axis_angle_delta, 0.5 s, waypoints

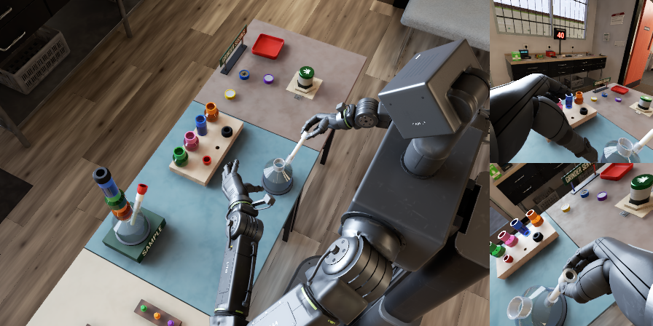R 349 -266 149, 40 76 -51, 68 -62 -39, 14, tips 13 27 104, 20 53 105, 5 54 105, -9 36 47, -18 35 43. L 404 17 262, 0 -77 -64, -94 23 -26, 81, tips 13 10 103, 18 -89 104, 3 -90 105, -11 -90 102, -24 -88 86. Base. Camera 121 509 1257, 27 -45 -85, -86 -50 0

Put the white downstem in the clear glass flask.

right position: 0.5 1.7 -1.9; gripper: 0.0; thumb: 0.2 2.3 -0.9; index: -0.1 -1.3 -0.5; middle: 0.0 -1.3 -0.6; ring: 0.0 0.0 0.0; little: 0.0 0.0 0.0
left position: 0.0 0.0 0.0
base: 0.0 0.0 0.0
